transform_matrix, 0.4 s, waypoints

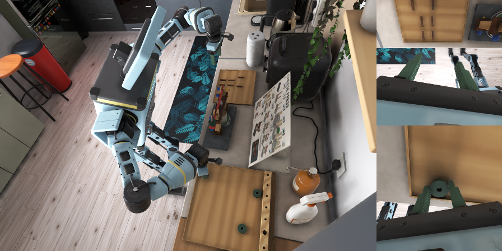R 404 -319 927, 0 -1 -100, 25 -97 1, 37. L 453 268 1155, 0 0 -100, -33 -94 0, 70. Base. Camera 570 -783 2028, -21 55 -81, 98 12 -17
right matrix: 0.968 0.252 -0.003 0.404 0.252 -0.968 -0.008 -0.319 -0.005 0.007 -1.000 0.927; gripper: 0.037
left matrix: 0.942 -0.335 0.004 0.453 -0.335 -0.942 -0.002 0.268 0.004 0.001 -1.000 1.155; gripper: 0.070
base: 0.000 0.000 0.000

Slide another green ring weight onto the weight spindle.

right matrix: 0.959 0.282 0.000 0.407 0.282 -0.959 -0.007 -0.311 -0.002 0.007 -1.000 1.003; gripper: 0.000
left matrix: 0.942 -0.335 0.006 0.453 -0.335 -0.942 -0.002 0.268 0.006 0.000 -1.000 1.155
